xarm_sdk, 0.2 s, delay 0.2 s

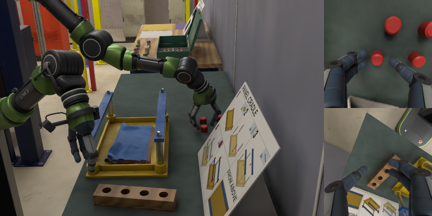R 421 -385 197, 0 0 -100, -59 81 0, 41, tips 0 -30 145, 12 29 147, -12 29 146. L 733 145 32, 0 0 -100, 95 30 0, 44, tips 0 31 146, 12 -30 147, -12 -30 147. Base. Camera 671 -1145 668, -7 91 -40, 100 6 -4
right.set_servo_cartesian([421.4, -385.4, 197.4, -180.0, 0.3, -144.0])
right.set_gripper_position(279)
right.move_thumb(0.0, -29.9, 145.4)
right.move_index(11.5, 28.6, 146.7)
right.move_middle(-11.5, 28.7, 146.3)
left.set_servo_cartesian([733.0, 144.7, 32.4, -179.9, -0.1, 107.7])
left.set_gripper_position(295)
left.move_thumb(0.0, 31.0, 145.5)
left.move_index(11.5, -30.1, 147.0)
left.move_middle(-11.5, -29.6, 146.8)
base.move(0.0, 0.0, 0.0)

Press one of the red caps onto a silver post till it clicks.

right.set_servo_cartesian([421.5, -386.0, 197.4, -179.9, 0.3, -144.0])
right.set_gripper_position(282)
right.move_thumb(0.0, -29.4, 145.5)
right.move_index(11.5, 29.0, 146.8)
right.move_middle(-11.5, 28.8, 146.3)
left.set_servo_cartesian([733.1, 144.6, 20.9, -180.0, -0.1, 107.7])
left.set_gripper_position(294)
left.move_thumb(0.0, 31.1, 145.5)
left.move_index(11.5, -30.0, 147.0)
left.move_middle(-11.5, -29.7, 146.3)
